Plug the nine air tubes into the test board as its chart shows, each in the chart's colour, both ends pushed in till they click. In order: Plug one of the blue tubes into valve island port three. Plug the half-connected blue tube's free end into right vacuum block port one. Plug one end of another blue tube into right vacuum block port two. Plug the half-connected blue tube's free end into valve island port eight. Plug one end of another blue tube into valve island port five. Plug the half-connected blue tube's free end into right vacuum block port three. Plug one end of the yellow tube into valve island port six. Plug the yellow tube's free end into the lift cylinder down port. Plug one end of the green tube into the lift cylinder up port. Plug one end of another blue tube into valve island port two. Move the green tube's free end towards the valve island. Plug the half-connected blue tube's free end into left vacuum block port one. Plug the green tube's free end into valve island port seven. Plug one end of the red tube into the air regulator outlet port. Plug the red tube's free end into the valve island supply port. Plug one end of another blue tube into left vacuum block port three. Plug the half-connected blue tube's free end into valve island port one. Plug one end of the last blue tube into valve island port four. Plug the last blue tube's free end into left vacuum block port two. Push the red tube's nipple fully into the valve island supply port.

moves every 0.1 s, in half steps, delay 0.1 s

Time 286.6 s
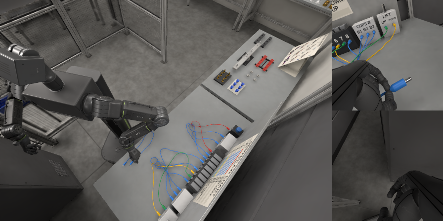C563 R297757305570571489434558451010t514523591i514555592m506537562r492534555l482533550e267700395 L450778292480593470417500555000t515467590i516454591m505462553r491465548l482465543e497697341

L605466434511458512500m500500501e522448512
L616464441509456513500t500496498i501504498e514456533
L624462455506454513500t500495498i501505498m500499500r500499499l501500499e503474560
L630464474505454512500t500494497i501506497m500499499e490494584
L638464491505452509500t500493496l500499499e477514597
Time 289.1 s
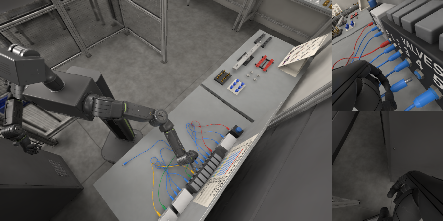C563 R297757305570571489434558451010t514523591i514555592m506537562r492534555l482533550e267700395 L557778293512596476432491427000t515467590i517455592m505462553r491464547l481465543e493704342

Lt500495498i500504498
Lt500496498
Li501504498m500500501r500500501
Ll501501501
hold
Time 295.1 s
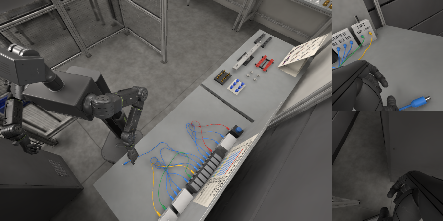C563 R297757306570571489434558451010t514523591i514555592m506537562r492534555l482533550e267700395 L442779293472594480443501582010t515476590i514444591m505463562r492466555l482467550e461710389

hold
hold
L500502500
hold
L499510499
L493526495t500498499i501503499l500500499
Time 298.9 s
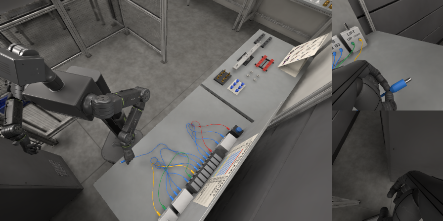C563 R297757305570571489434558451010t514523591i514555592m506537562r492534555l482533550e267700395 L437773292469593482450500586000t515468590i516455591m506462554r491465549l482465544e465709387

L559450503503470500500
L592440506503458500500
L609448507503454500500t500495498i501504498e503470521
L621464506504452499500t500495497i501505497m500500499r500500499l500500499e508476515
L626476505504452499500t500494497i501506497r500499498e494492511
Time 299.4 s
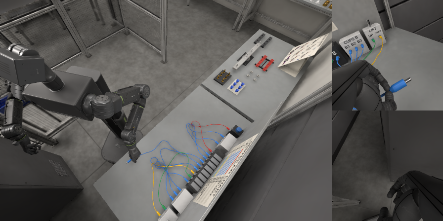C563 R297757306570571489434558451010t514523591i514555592m506537562r492534555l482533550e267700395 L451764293473594477432498573000t515468590i516455591m506462554r491465549l482465544e465705391

L630484504504452499500t500493496i501507496e481508506
L631492505504452499500t501492496i502508496e473522500
L633498507504452499500m500500499e471534491
L631504508504450499500e481538482
L630514506504450499500t500491495e493538471
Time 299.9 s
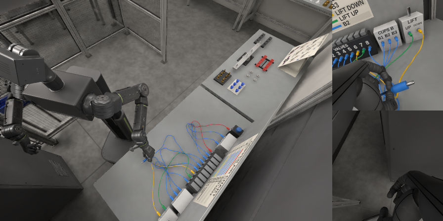C563 R297757306570571489434558451010t514523591i514555592m506537562r492534555l482533550e267700395 L478762294481594473412496547000t516468590i521456592m506462553r491464547l481465543e463705391

L621522506504452499500e502536466
L589520503501466499500l500500499
L550512501501480499500
hold
Lt499493496i495505497
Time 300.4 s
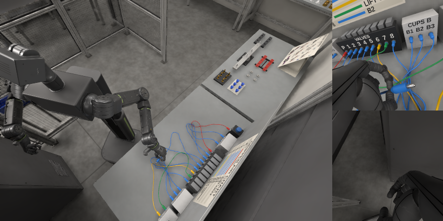C563 R297757305570571489434558451010t514523591i514555592m506537562r492534555l482533550e267700395 L497765294488595471403495524000t516468590i522456592m506462553r491464547l481465543e463711386

Lt499495498i495503498
Lt499496498m500500501l501500501
Lt501496498r500500501
Lm500500502r500501501 B500501501
B499509510
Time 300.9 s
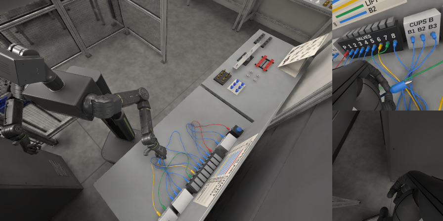C563 R297757305570571489434558451010t514523591i514555592m506537562r492534555l482533550e267700395 L497765295489595471403495523000t514468590i516455592m506462553r491464548l482465543e463712386

Ll500500501 B497522527
B495536544
B494545555
B493548559
B493544555
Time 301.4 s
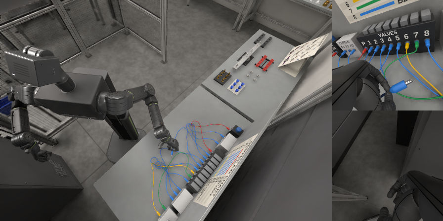C563 R323757293571571499442558443010t514523591i514555592m506537562r492534555l482533550e278700380 L523765310493595470400495509000t514468590i516455592m506462555r491465548l481465544e474712394

B495535543
B498521526
hold
L487494498
hold
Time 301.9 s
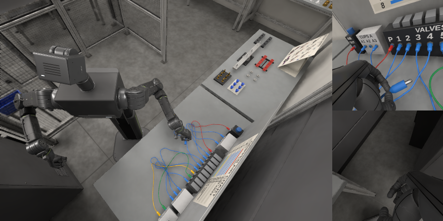C563 R345756286570571507448557436010t514523591i514555592m506537562r492534555l482533550e293700366 L541765325496595469400495498000t514468590i516455592m506462555r491465548l481465544e484712405

hold
hold
hold
hold
hold
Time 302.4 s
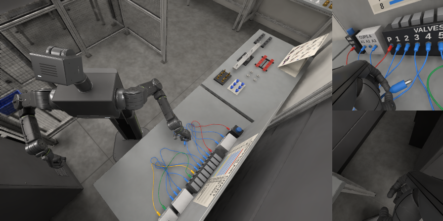C563 R345756286570571507448558437010t514523591i514555592m506537562r492534555l482533550e293700366 L541766325496595469400495498000t514468590i516455592m506462555r491465548l481465544e484712405

hold
L529480514501484501500
L565464530501468501500
L600466545503456503500
L616482551503452503500e544506474
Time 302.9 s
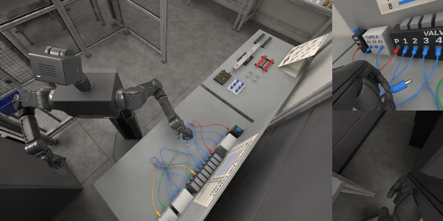C563 R344757286571571507448558437010t514523591i514555592m506537562r492534555l482533550e293700366 L546762328499595469401495488000t514468590i516455592m506462555r491465548l481465544e486712404

L625502554503450503500t502495497i501505497e549510464
L626516553504450502500t502494497i501506497m500500499r500499499l501500499e553514455
L626528550504448502500t502493496i501507496e557520443
L628538546504448502500t502492496i501508496l500500499e560520432
L627546539503448503500t502491495i502508495m500500499e565518420
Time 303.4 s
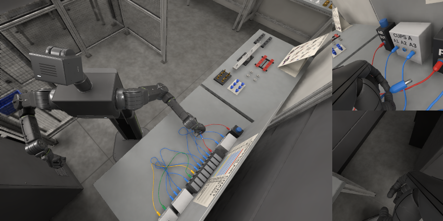C563 R344757286570571507448558437010t514523591i514555592m506537562r492534555l482533550e293700366 L572764338506596472411493455000t513468590i516455592m506462554r491464548l482465543e495714397

L623552529503450503500e571514409
L613554511503456503500
L596552496503464500500
L576542483503474500500
L556532476
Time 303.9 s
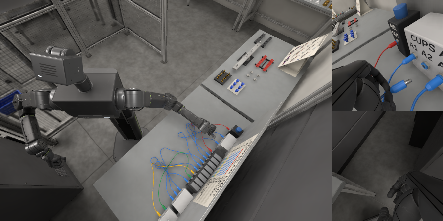C563 R344756286570571507448558437010t514523591i514555592m506537562r492534555l482533550e293700366 L595775341512596476429491430000t513468590i516455592m506462553r491464547l481465543e509717379

L534518480
hold
hold
Lt502494497i501506497
Lt502496498i501504498
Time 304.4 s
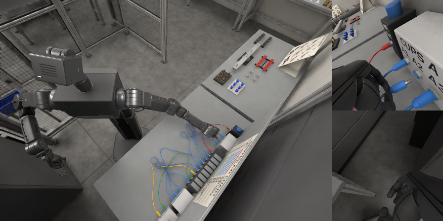C563 R344757286570571507448558437010t514523591i514555592m506537562r492534555l482533550e293700366 L601778338513596477432491427000t513468590i516455592m506462553r491464547l481465543e515716368

Lm500500501
Lr500500501l501500501
hold
L499498501m500500501r500501501
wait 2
L497498500
hold
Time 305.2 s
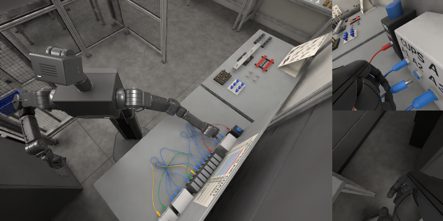C563 R344757286570571507448558437010t514523591i514555592m506537562r492534555l482533550e293700366 L601778338513596477432492427000t514468590i516455592m506462555r491465549l482465544e515716369

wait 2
L500498500502492509500
L503498500503486516500
L504498499505480523500
L503500500504480526500
L503498500505486520500t501495497
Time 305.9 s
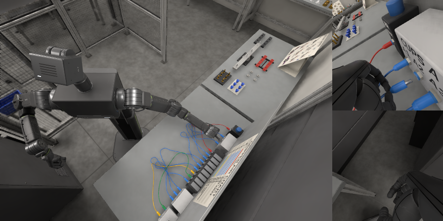C563 R344757286570571507448558437010t514523591i514555592m506537562r492534555l482533550e293700366 L601778338508597479438488423000t514468590i516455592m506462555r491465549l482465544e517715365

Lt502494497i501505497m500500499r500499499
L499498501501496504500l500500499
Lt501496498i500504498
hold
L499498501m500500501r500501501l500500501
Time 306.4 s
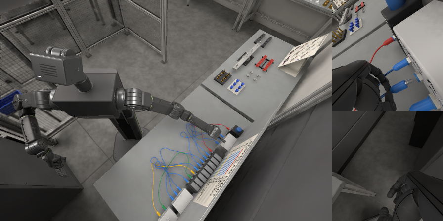C563 R344757286570571507448558437010t514523591i514555592m506537562r492534555l482533550e293700366 L601778338501598481444484419000t514468590i517455592m506462554r491464548l482465543e521713360

hold
L500498500
L501498499499502499500
L504498496497504497500
L506498495497504497500
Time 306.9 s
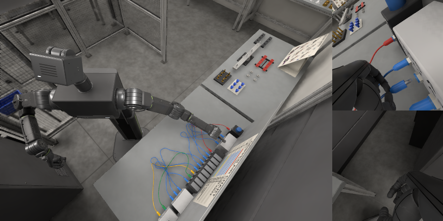C563 R344757286570571507448558437010t514523591i514555592m506537562r492534555l482533550e293700366 L601778338501598481444484419000t513468590i516455592m506462554r492465549l482465544e521713360

L509498492
L512498489
L515498487
L515500487
L516498482t502495498
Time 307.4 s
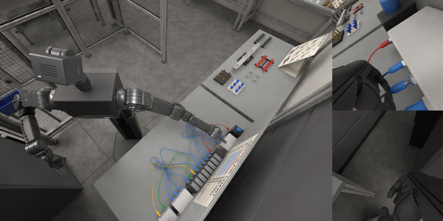C563 R344757286570571507448558437010t514523591i514555592m506537562r492534555l482533550e293700366 L603778336501598480442484420000t513468590i516455592m506462555r492465549l482465544e522712357

L518498478t502494497i501505497r500499499
L517498480t502493497i501506497m500500499l500500499
Li501507496
L512498486t505492496i502509495r500500499
Lt506491495m500500499
